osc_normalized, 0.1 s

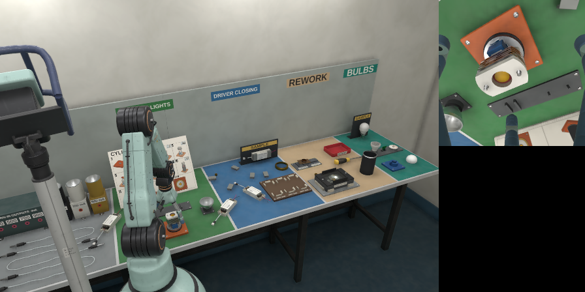R 321 -125 99, 3 1 -100, 84 54 3, 142, tips 0 -82 147, 71 41 147, -71 41 147. Base. Camera -834 -16 1082, 83 -26 -49, -33 -94 -5

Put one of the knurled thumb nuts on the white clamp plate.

[-0.002, -0.002, 0.037, 0.000, 0.000, 0.000, -1.00, 0.000, 0.000, 0.000, 0.000, 0.000, 0.000, 0.000, 0.000, 0.000, 0.000, 0.000, 0.000]
